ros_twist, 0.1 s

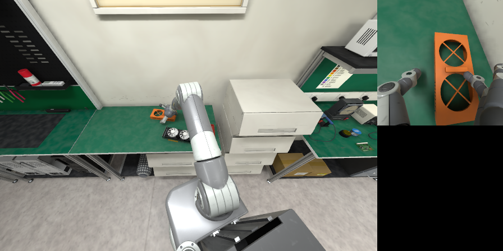R 823 27 863, 45 42 -79, 80 -59 14, 103, tips 0 -59 176, 30 122 159, 0 68 176, -30 123 158. Camera 7 126 1693, 59 -25 -77, -39 -92 0

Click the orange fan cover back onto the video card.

twist: {linear: {x: 0.000, y: 0.000, z: 0.000}, angular: {x: 0.00, y: 0.00, z: 0.00}}
gripper: {position: 0.088}
thumb: {thumb_x: 0.000, thumb_y: 0.000, thumb_z: 0.000}
index: {index_x: 0.000, index_y: 0.000, index_z: 0.000}
middle: {middle_x: 0.000, middle_y: -0.022, middle_z: 0.001}
ring: {ring_x: 0.000, ring_y: 0.000, ring_z: 0.000}
